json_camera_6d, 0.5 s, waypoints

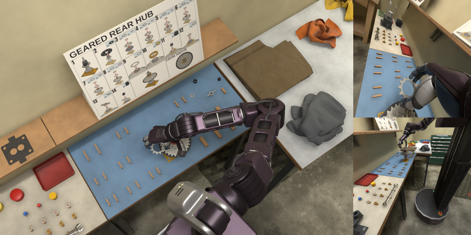R -68 104 1349, -3 44 90, -99 -14 3, 48, tips 13 8 105, 20 69 105, 5 68 105, -9 34 51, -18 34 46. Base. Camera 2256, -1 -40 -92
{"arm": {"position": [-0.068, 0.104, 1.349], "rotation": [-0.139, 0.887, -0.441, -0.990, -0.139, 0.032], "gripper": 0.048, "thumb": [0.013, 0.008, 0.105], "index": [0.020, 0.069, 0.105], "middle": [0.005, 0.068, 0.105], "ring": [-0.009, 0.034, 0.051], "little": [-0.018, 0.034, 0.046]}, "base": [0.000, 0.000, 0.000]}

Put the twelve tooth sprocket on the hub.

{"arm": {"position": [-0.007, 0.053, 1.365], "rotation": [-0.214, 0.855, -0.473, -0.976, -0.208, 0.066], "gripper": 0.033, "thumb": [0.013, 0.013, 0.104], "index": [0.020, 0.066, 0.105], "middle": [0.005, 0.066, 0.104], "ring": [-0.009, 0.035, 0.051], "little": [-0.018, 0.034, 0.046]}, "base": [0.000, 0.000, 0.000]}
